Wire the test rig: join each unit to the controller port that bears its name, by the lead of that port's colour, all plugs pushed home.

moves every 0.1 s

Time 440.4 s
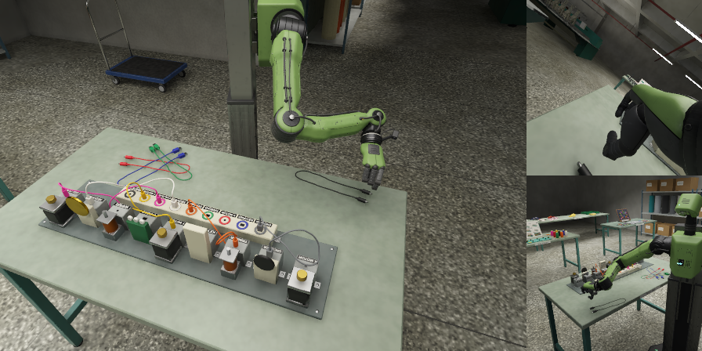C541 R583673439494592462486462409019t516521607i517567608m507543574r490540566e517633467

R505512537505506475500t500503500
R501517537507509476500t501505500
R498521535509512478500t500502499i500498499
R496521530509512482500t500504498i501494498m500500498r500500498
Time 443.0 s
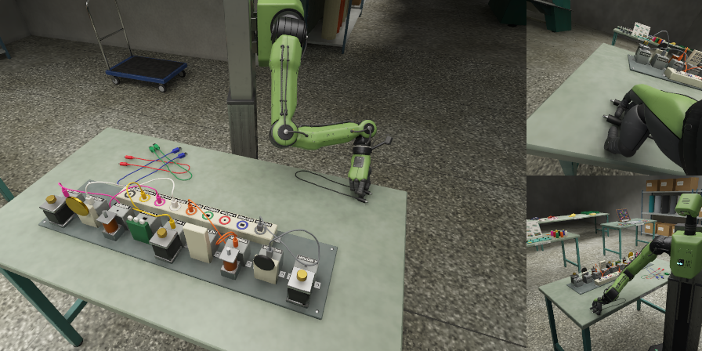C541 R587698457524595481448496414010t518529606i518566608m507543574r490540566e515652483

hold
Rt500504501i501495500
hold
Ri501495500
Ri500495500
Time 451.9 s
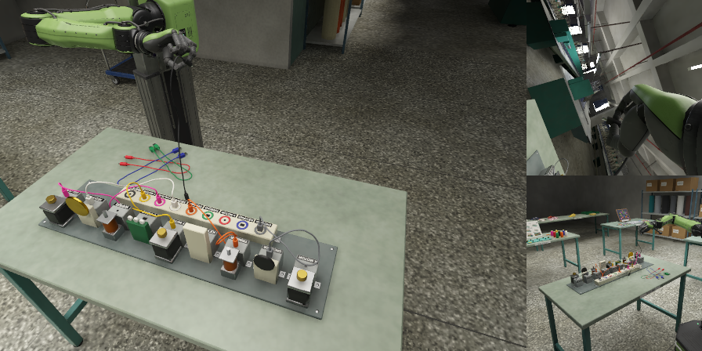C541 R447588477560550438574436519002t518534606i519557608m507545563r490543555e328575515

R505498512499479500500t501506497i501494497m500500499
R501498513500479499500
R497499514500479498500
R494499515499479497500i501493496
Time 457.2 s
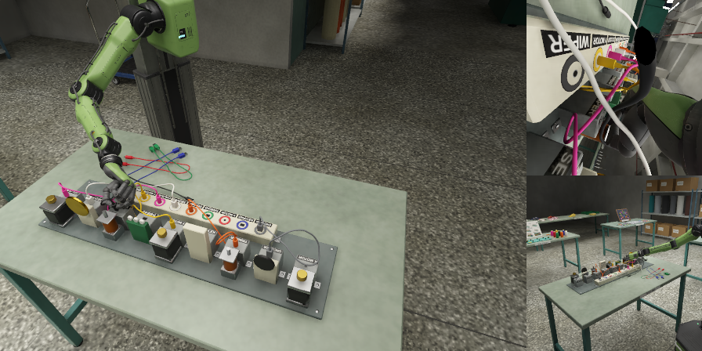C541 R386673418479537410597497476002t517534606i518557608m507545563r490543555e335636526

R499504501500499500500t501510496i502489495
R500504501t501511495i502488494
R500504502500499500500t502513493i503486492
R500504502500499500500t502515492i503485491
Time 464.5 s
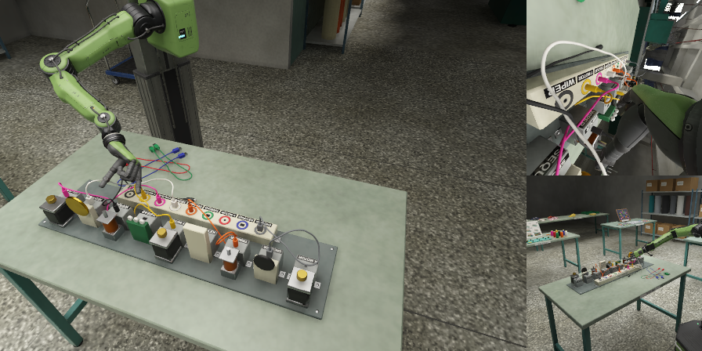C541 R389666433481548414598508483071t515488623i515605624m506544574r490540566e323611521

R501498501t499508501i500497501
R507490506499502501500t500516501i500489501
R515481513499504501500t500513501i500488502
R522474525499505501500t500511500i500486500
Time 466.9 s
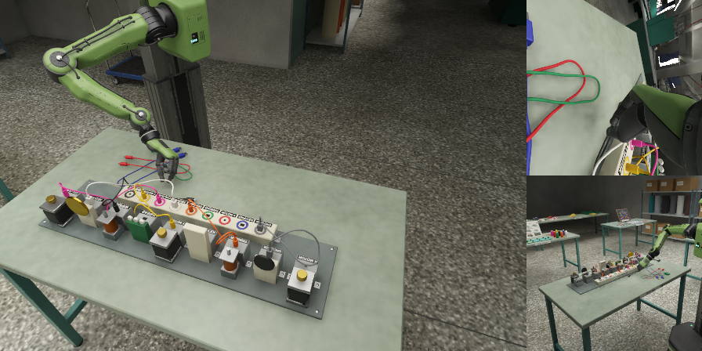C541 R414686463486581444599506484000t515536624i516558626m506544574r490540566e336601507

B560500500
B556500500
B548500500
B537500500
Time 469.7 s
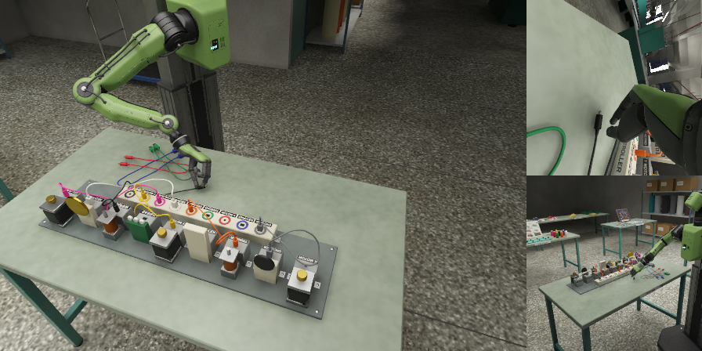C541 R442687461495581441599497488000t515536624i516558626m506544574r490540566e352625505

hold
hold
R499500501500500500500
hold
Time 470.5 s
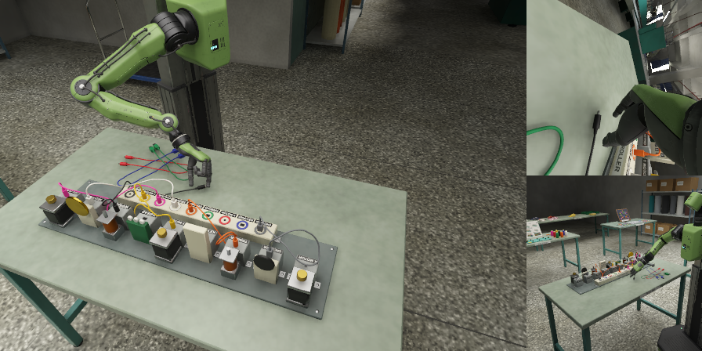C541 R442687461495581442599497488038t515512627i514586628m506544574r490540566e352622503

Rt501469496i501527495
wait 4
Rt500499500
hold
hold
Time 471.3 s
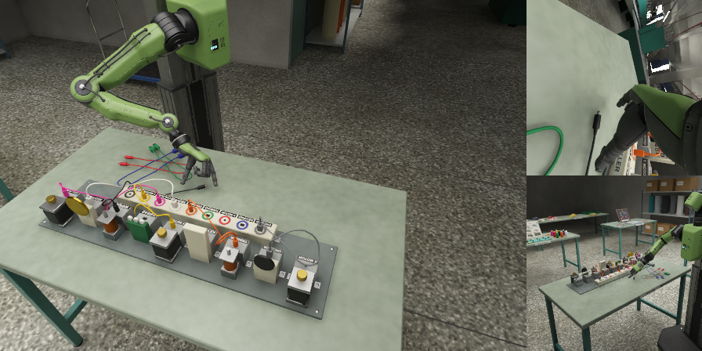C541 R442687461495581442599497488072t515488623i515606624m506544574r490540566e352622503

hold
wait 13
R500497500
R500491500e500490499
R500483500e500483501
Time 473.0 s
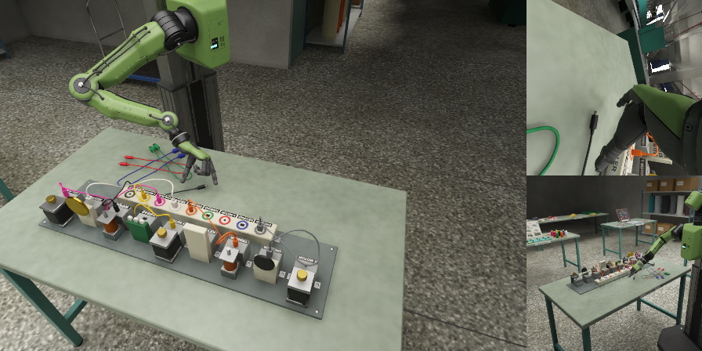C541 R442684461495581442599497488072t515488623i515606624m506544574r490540566e353620502

R500477500e500476499
R500473501e501469493
R500474500e501471494
R499477500e500476498
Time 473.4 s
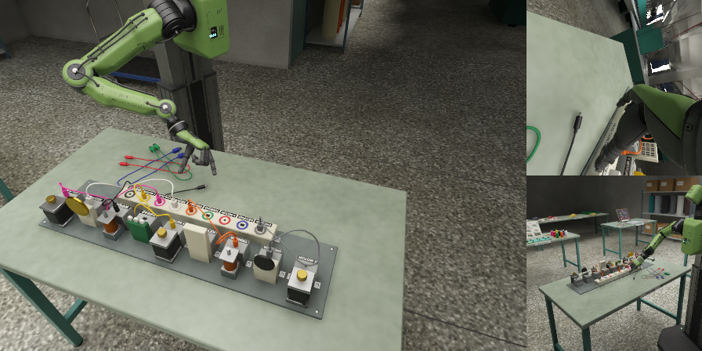C541 R442673461495581442599498488072t515488623i515606624m506544574r490540566e353608500

R499477500e500477499
R499477501e500477499
R500478500e500478500
R500480500e500482503
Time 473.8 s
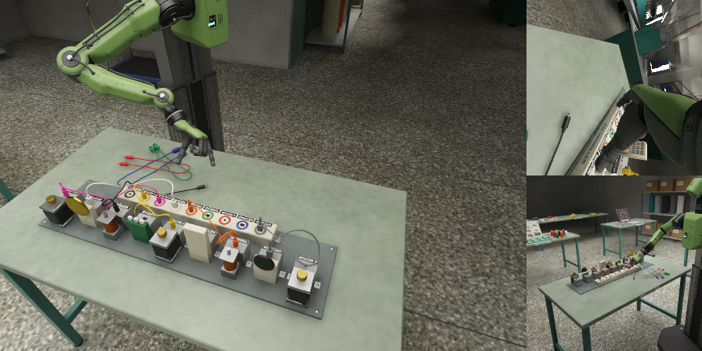C541 R442663461495581442599498488072t515488623i515606624m506544574r490540566e353598500

R500484500e499489508
R499492501e499495506
hold
R501500500
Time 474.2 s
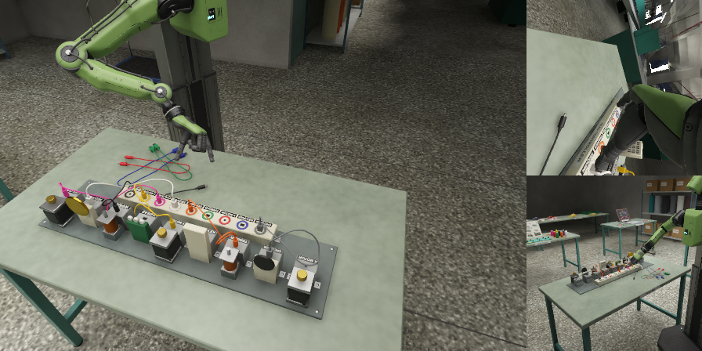C541 R442661461495581442599497488072t515488623i515606624m506544574r490540566e352595503

hold
hold
hold
B503500500
B514500500
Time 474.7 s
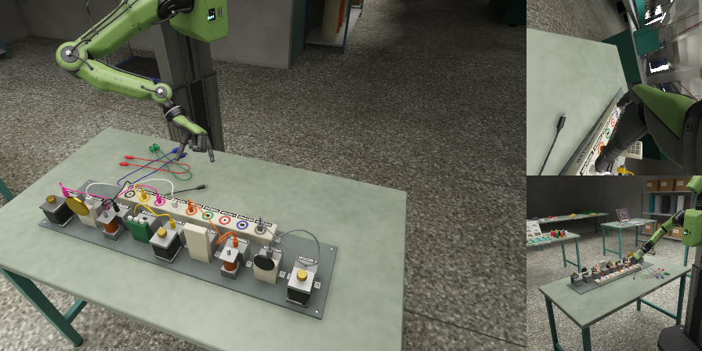C541 R442660461495581441599497488072t515488623i515606624m506544574r490540566e353595503

B529500500
B540500500
B541500500
B534500499
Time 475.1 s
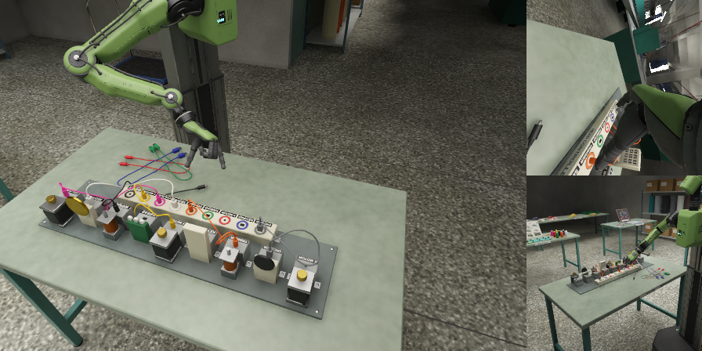C541 R454661451495581442599497488072t515488623i515606624m506544574r490540566e364595493

B519500499
hold
hold
hold
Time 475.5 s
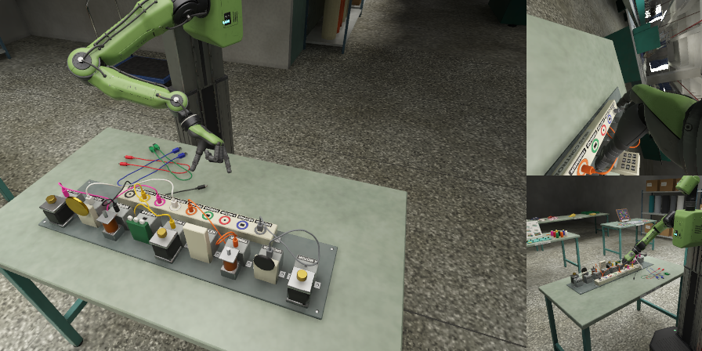C541 R457660448495581442599497488072t515488623i515606623m506544574r490540566e367595489

hold
hold
hold
hold
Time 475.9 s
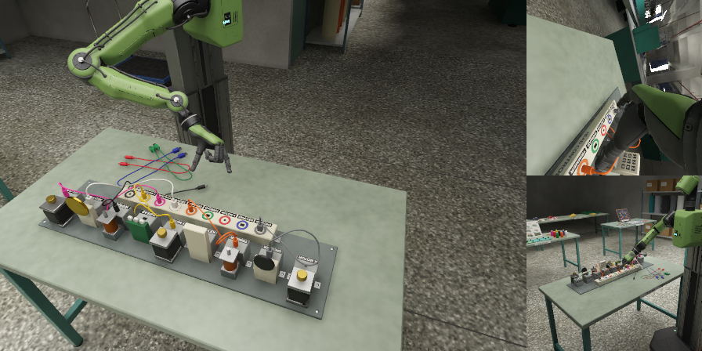C541 R457661448495581442599497488072t515488623i515606623m506544574r490540566e367595490

hold
R497505503505504497500t500508502i500487502
R494511505510509494500t500514501i500482497
R491514508514513492500t500514501i500483496
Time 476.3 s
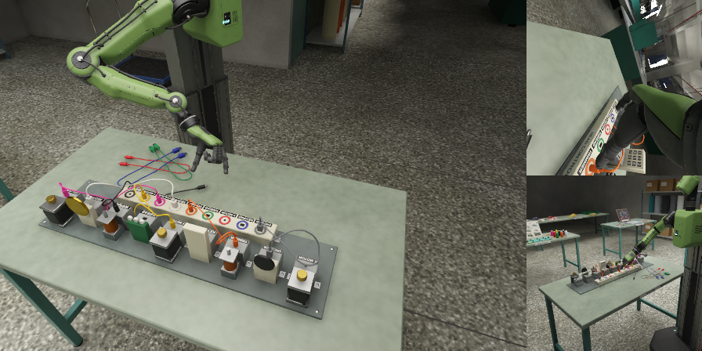C541 R455663449495585448598494481061t515493624i515594625m506544574r490540566e367594490

R488516510517516490500t500510500i500487486
R488517510518518490500i501488486
R487517509518518490500t500501497i501489488
R487516509518519490500t500505494i501490495
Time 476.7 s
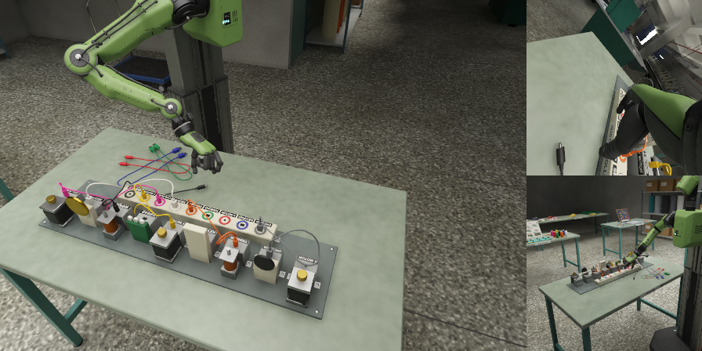C541 R450671454498596473588488455041t515504624i516576609m506544574r490540566e365592490

R487515509517519490500t501511486i501491499
R487515509517519491500t501511484i501495500
R486514508517520491500t500509487i500496500
R485514507516520491500t500508494i500498500
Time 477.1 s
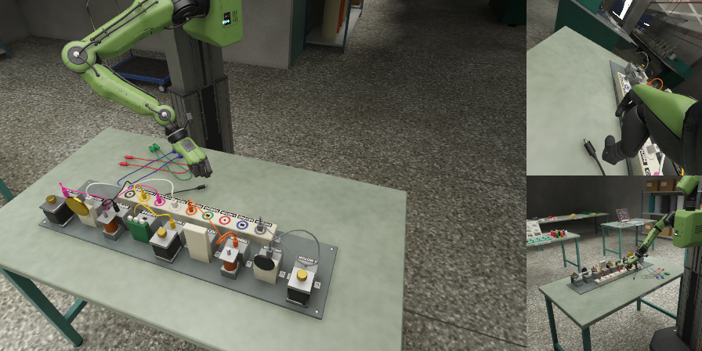C541 R445677459508600498569492428025t516516609i517568608m506544574r490540566e364590491

R485514506516520492500t501509498
R485513505515521492500t500503499i500497499
R485512504515521492500t501509497i502489495m500500497r500500498
R486510503513518493500t500503500i500501500m500499500r500501500
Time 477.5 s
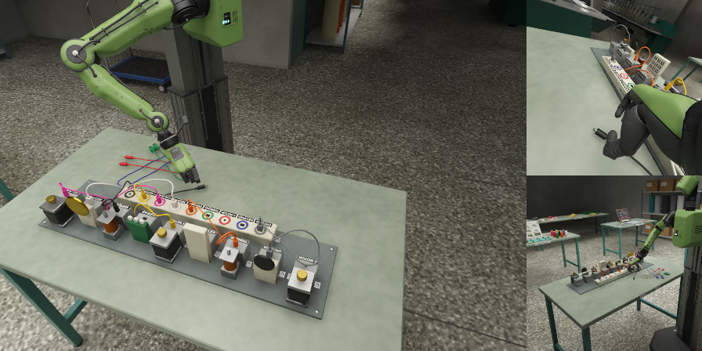C541 R439682462521597514547502412017t517523606i517566607m506544574r490540566e362589493

R489507501509514495500i500503501r500500501
R494504500505508497500t500500501m500500502r500500501
hold
hold
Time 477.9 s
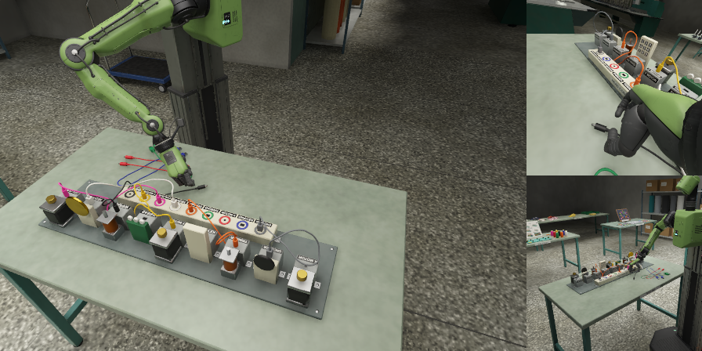C541 R436685462531593521532510406013t517527606i518567607m506543575r490540566e361589494

hold
R502505501496498500500
R505512501492497500500
R508515503491497499500
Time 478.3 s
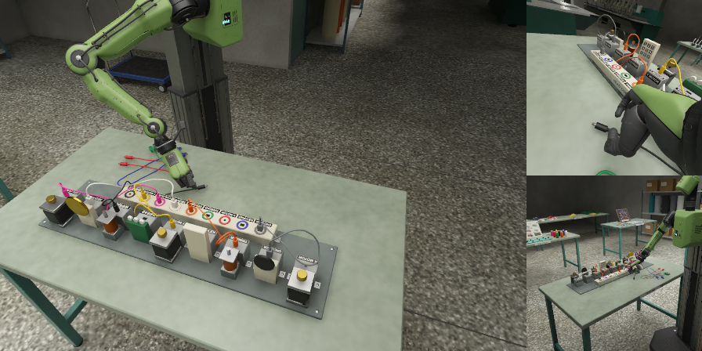C541 R437688463530594515534503406013t517527606i518567607m506543575r490540566e361595500

R511515504492497499500
R511516503494499498500
R509516502497501497500
R505514501497501500500
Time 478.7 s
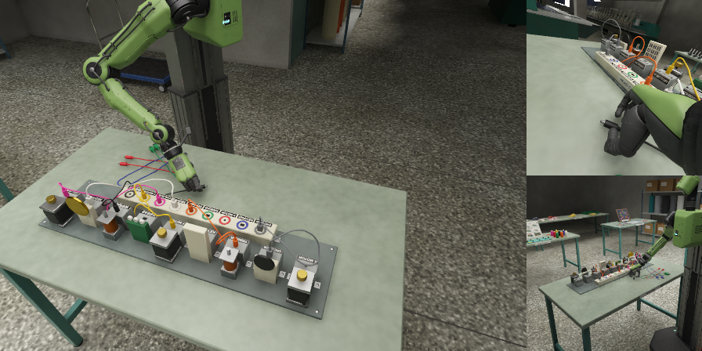C541 R441695464533594508535495407013t517527606i518567607m506543575r490540566e364609513

R503511501497501505500
R501508501498500505500
R501505500499500503500
R500503500499500502500
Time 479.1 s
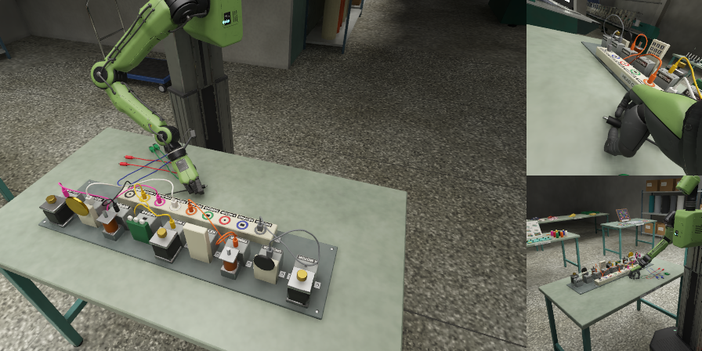C541 R442698464527596505535495407013t517527606i518567607m506543575r490540566e366615518

hold
hold
Rt501503501i500496500
Rt500504501i500495500
R500501499
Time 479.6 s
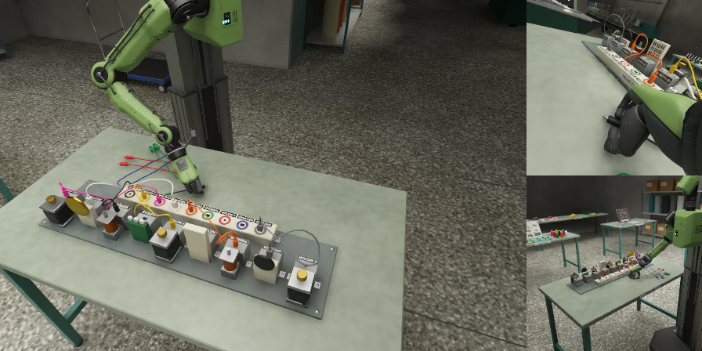C541 R441698464527596505536495407010t518529606i518564608m506543575r490540566e367615518

Ri501495500
Rt500502500i501495500
hold
Rt500503500i500495500
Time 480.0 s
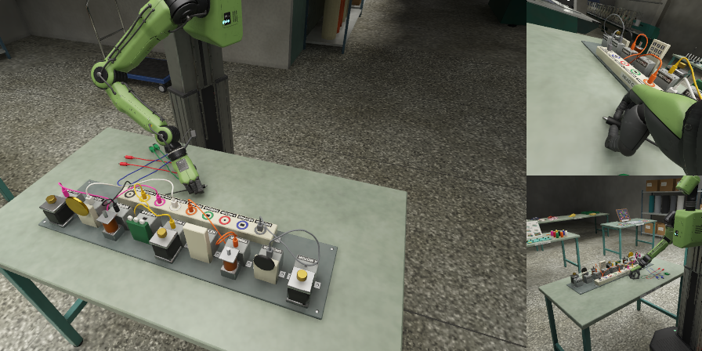C541 R442698464527596505536495407004t518532606i519559608m506543575r490540566e367615518

Rt500499500i500499499
Rt500501499i500498498m500500498r500500499
Rt500504498i501496497m500500497r500500497
Ri501495497m500500497
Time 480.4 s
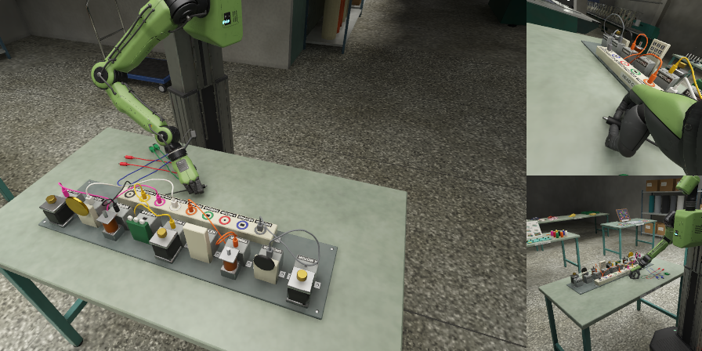C541 R442698464527596505535495407002t518533605i519558607m506544572r490540564e367615518

Rt500505499i501494498m500500497r500500497
Rt500502500i501496499m500500497r500500497
Rt500501500i500497500m500500497
Ri500497499m500500497r500500497
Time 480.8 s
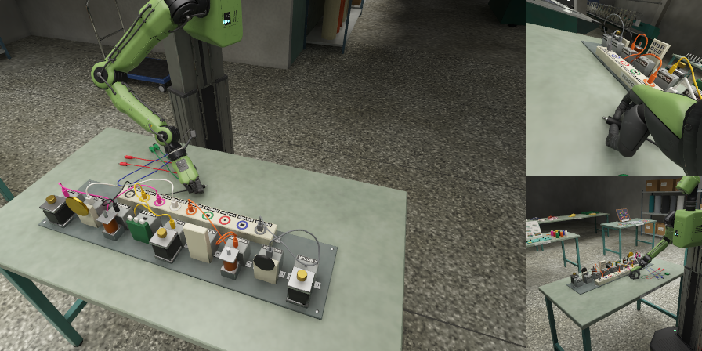C541 R441698464527596505535495407002t518534606i518558608m507544569r490540561e367615518

R500498500t500503499i501495498m500500497
R500486500502500500500t501507496i502491495m500500497r500501498
R499474500502498500500t500510495i502489494m500500497r500501498
R498473499500490501500t500506497i501493496r500501498
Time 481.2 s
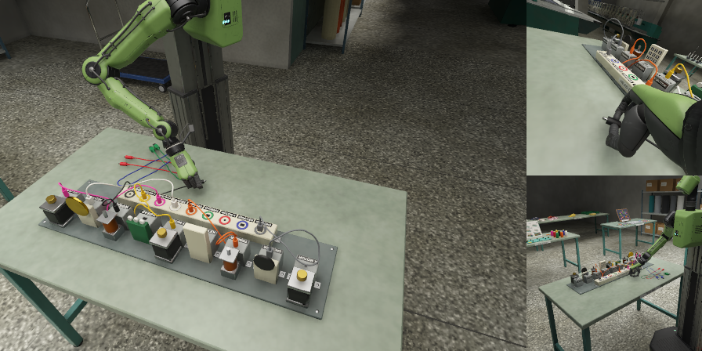C541 R441693463526596507537496407001t518534606i519557608m507544566r490541559e364609512

R497479499498481501500m500501498r500501498
R496487499496475499500m500501498r500501498
R495492500495472498500
R493494501495472497500
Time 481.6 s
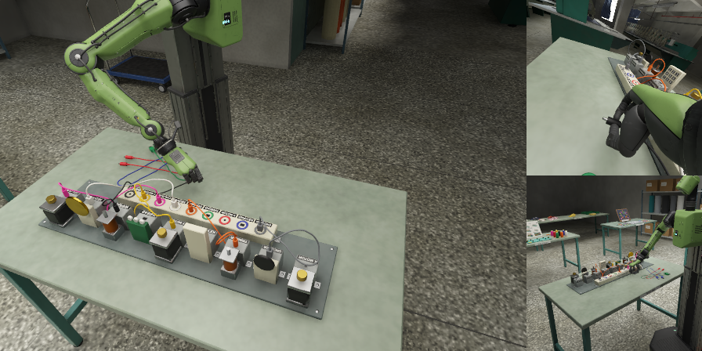C541 R439686463524597511570491429002t517534606i519557608m507545563r490542556e361594498

R492493502496472497500t501507496i501492496r500501499
R491491502496473495500t501505497i501494497
R490490501496474494500
R488488500495475493500t501506497i502493496
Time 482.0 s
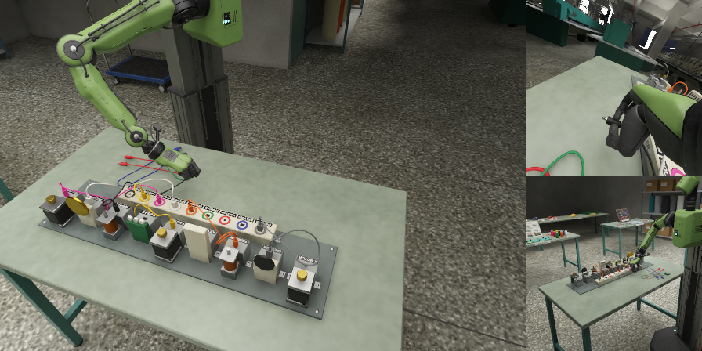C541 R435682464526596514591481463002t518534606i518557608m507545563r490543555e363585489

R487487500496476492500t500506497
R485485500496477490500t500508496i501491495
R484483499495478489500t500506497i500493496
R483481499495480488500t501508496i501491495
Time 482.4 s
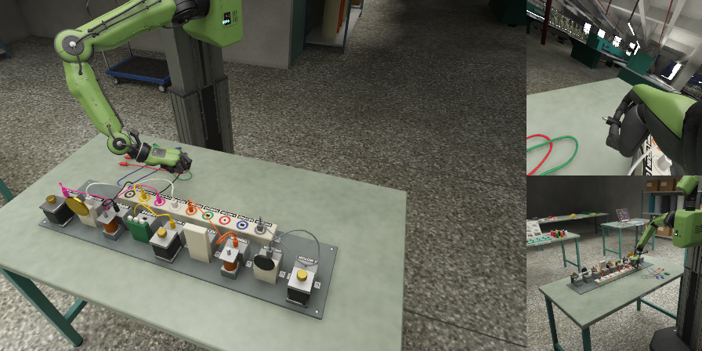C541 R429675463535592517594465497002t518534606i518557608m507545563r490543555e365580484

R481480499494482487500t501509495i502490494
R479479498492483485500t501511494i502488493
R477478497491484484500t502513493i503487492
R475478496488486482500t502514492i502486491
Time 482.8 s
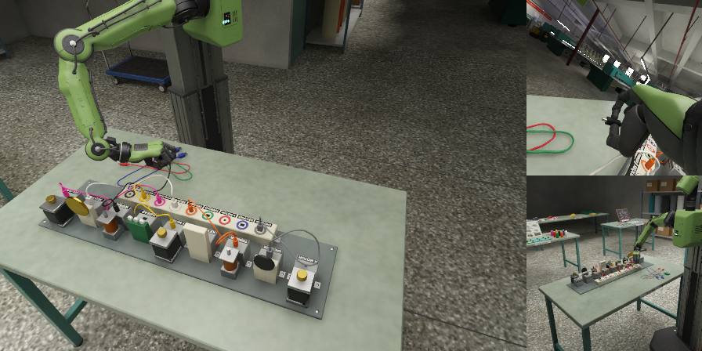C541 R419666462551585516581447525001t517534606i521557607m507545563r490543555e366579483

R473478496485488481500
R472481495482490481500
R472484494480493482500
R473490493477497484500
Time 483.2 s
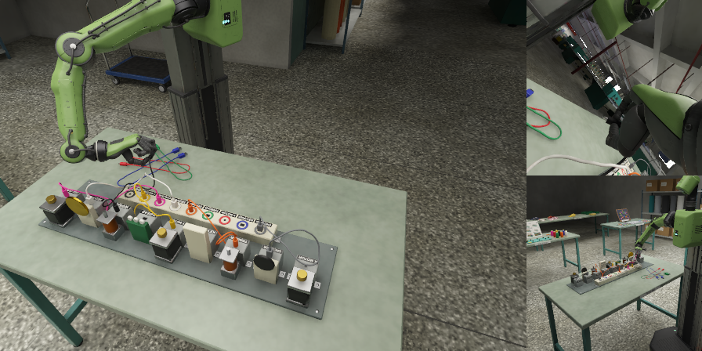C541 R409658459569572504562438548001t518535605i519557607m507545563r490543555e365582486

R475496492475500487500
R477501491474503490500
R479506489473505492500t501512494i503488493
R481511488473506496500t500507496i501492496m500501499
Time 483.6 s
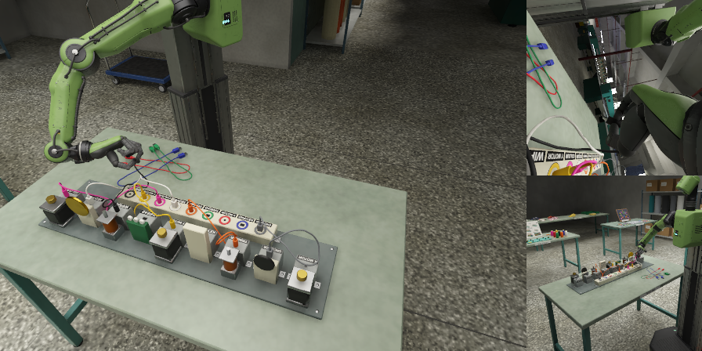C541 R398658453579554472555454570001t518534606i518557607m507545563r490543555e363588491

R483516487472507500500t500505497i501494497
R485520487473508503500
R485522487474508505500
R487520489478507506500
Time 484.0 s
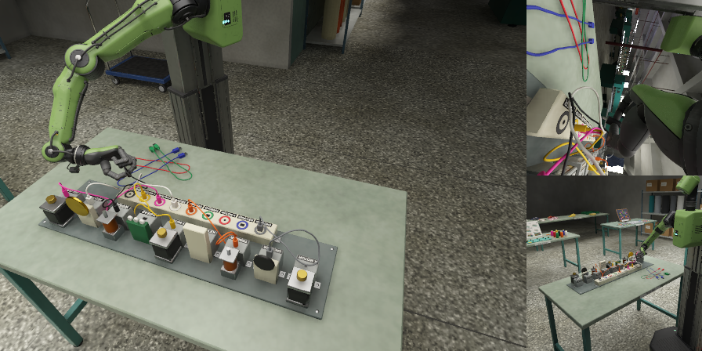C541 R391666447572541445565486575002t518534606i518557608m507546562r490543555e363594496

R490516491483505506500
R494510495491503504500
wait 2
R500500500500500500500
hold
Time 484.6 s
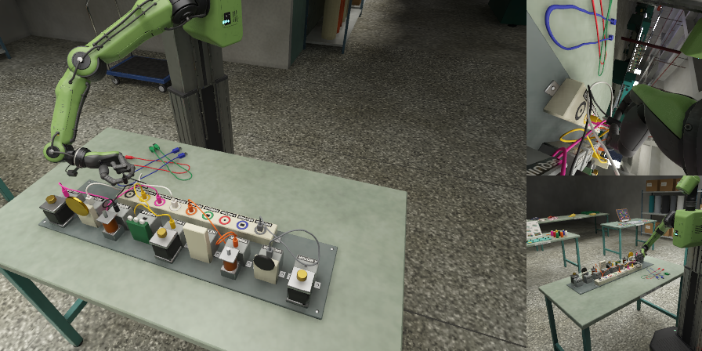C541 R389669444568537437568498573002t518534606i518557608m507546562r490543555e363596498

R500502500500501500500
R501513499499506501500
R501523499498510501500
R500521500499510501500t500507497i501492496
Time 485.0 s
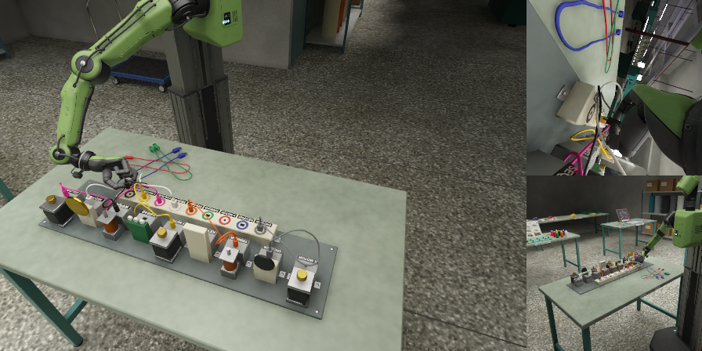C541 R389676444561537430575500566002t518534606i518557608m507546562r490543555e363600500

R500514500500507500500
R500508500500504500500
R500504500
R500502500
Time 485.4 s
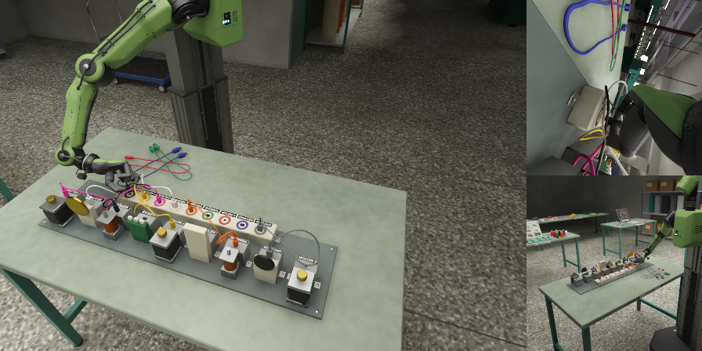C541 R389679444558537427578500562002t517534606i518557608m507546562r490543555e364604503

hold
R500500500500500500500
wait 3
R500501500502501499500
R500502501503503497500
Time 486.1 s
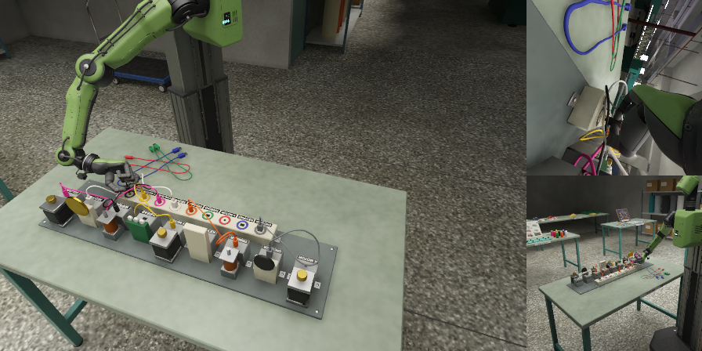C541 R389679444557538427579499561002t517534606i518557608m507546562r490543555e364604503

R500503501
hold
R500503500500501500500
R500505500500502500500
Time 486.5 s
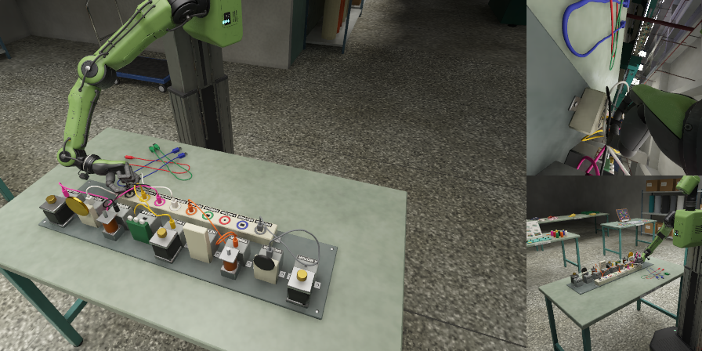C541 R388680444556538426581497559002t517534606i518557608m507546562r490543555e365606504

R499505500500503500500
R499504500i502491496
R499504500t502509496i502489495
R498504501500501500500t502511495i502488494
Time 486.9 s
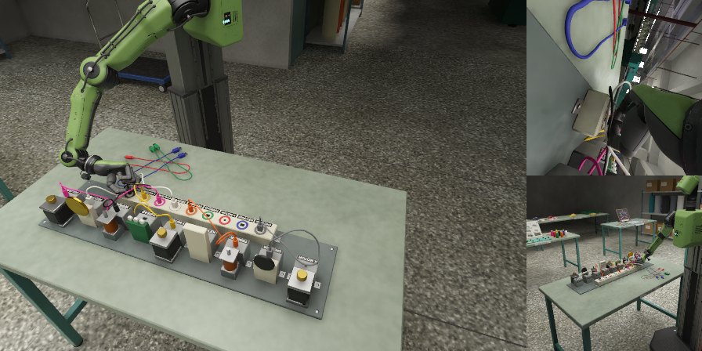C541 R388681444554537424582497557002t516535606i519557608m507546562r490543555e366607504

R497503502t503513493i503486492
R497503502t503514492i503485491
Rt504516492i504484490
hold
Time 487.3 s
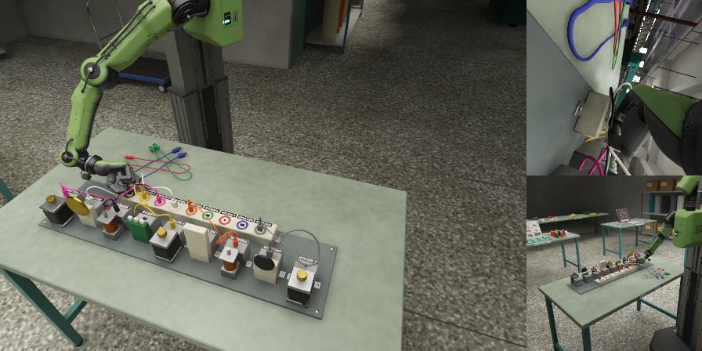C541 R388682444554537424582497557002t515535606i518557608m507546562r490543555e366607505

hold
R497504500500502500500t505522486i505478484m500499501
R497507499500503500500t506524484i506476482
R497508499501504501500t506524483
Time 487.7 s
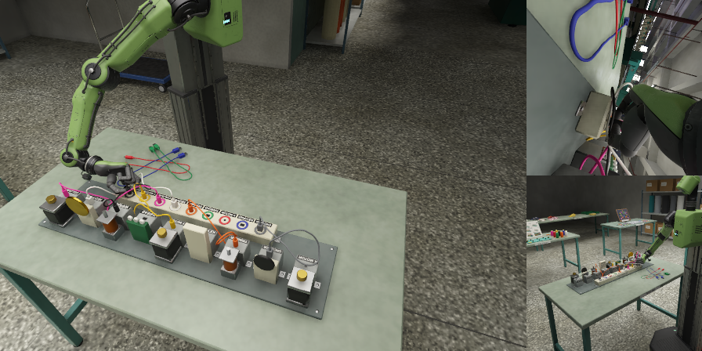C541 R388683444552537423584497555000t515536605i518557608m507545563r490543555e366608505

R497508499501503501500i506475481
R497508500500503501500
R496510499500504500500
hold
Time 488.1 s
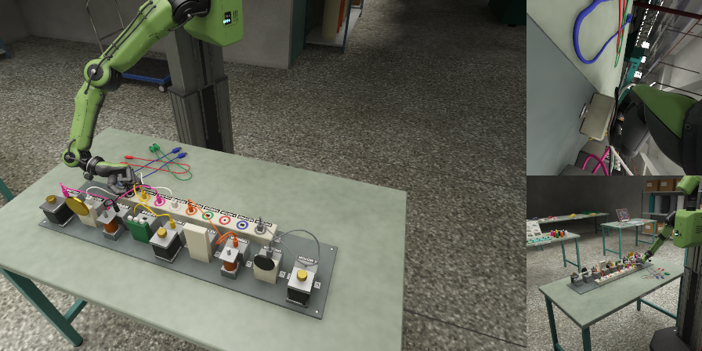C541 R387684444549537421585496552000t513537605i518558608m507545563r490543555e367610505

R497507499
R498504500500499501500
R498501500500498501500
R498501500
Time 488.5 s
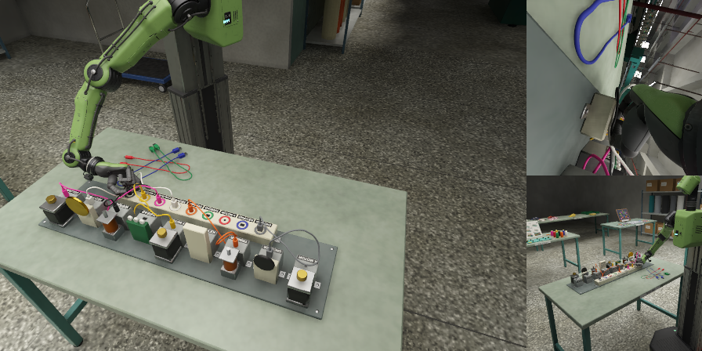C541 R387684444550537422585496553000t513537605i518558608m507545563r490543555e367610505

hold
hold
R499501500500500500500t507521487i506477483r500500501
R500501499t505511494i503487491m500499505r500498504
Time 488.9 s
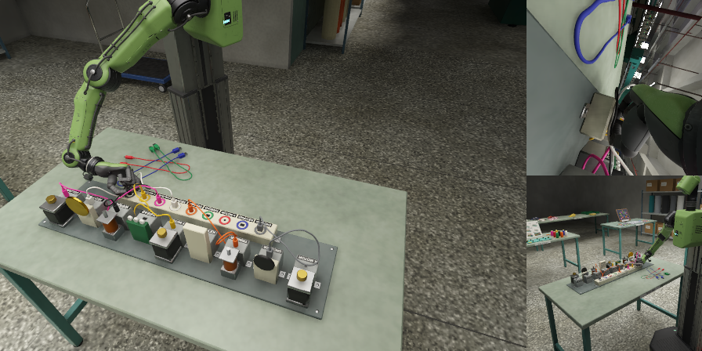C541 R387684444550537422585496553000t514537605i518558608m507545563r490543556e367609505

Rt504499500i500500498m500500506r500496507
Rt504494502i500505500m500498508r500498507
Rt504493502i499506500m500498505r500499506
Rt503493502m500499504r500500504
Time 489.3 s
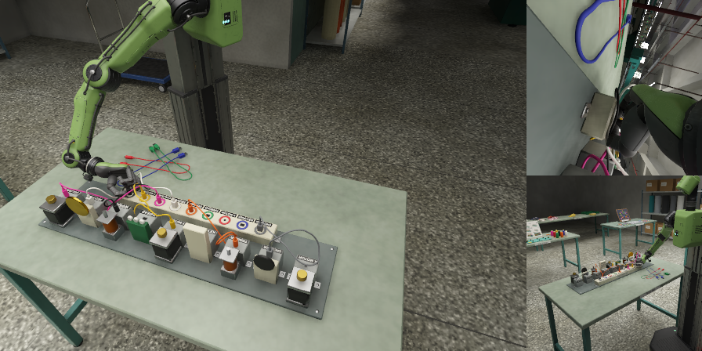C541 R387684444550537422585496553005t517532606i518562608m507543571r490540563e367609505

Rr500500503
Ri500499500m500501503
R500499500i500499500m499501503
R501494500500496502500m499501503
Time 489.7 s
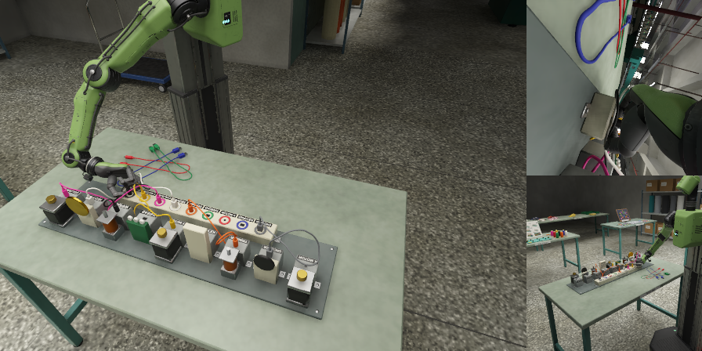C541 R387684444550537422585496553009t517529607i518564608m507543572r490540566e367609505

R502490499500493504500m499501503
R503491500500494503500t501500500m500501501
Rt499502500
Rt499503499i501497499m500500499
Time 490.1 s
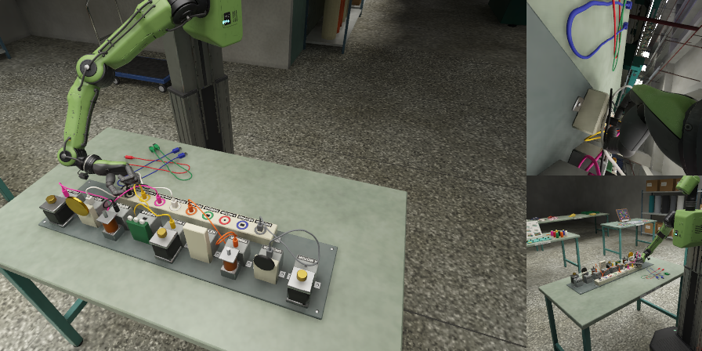C541 R388681444555539426581500559010t519529607i518564608m506544575r490540566e364604504

Rt499507497i501493497m500500497r500500497
Rt500510496i502490496
Rt500507497i501494497m500500497r500500497
Rm500500497r500500497
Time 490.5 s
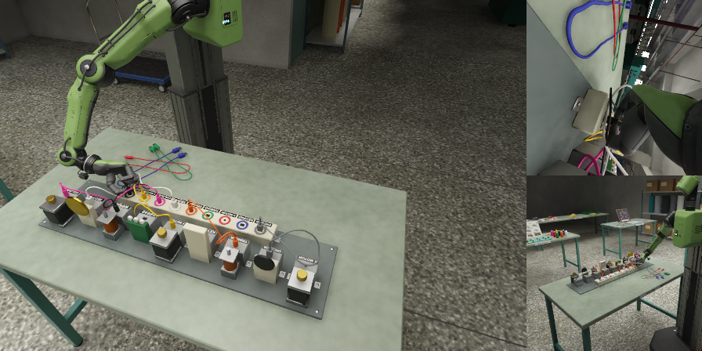C541 R388681444555539426580500559002t518534605i519558606m506544572r490540563e364604504

Rt501509496i501492496m500500497r500500497
Rt501514493i502488494m500500497
Rt501515493i502487494m500500497r500500497
Rm500500497
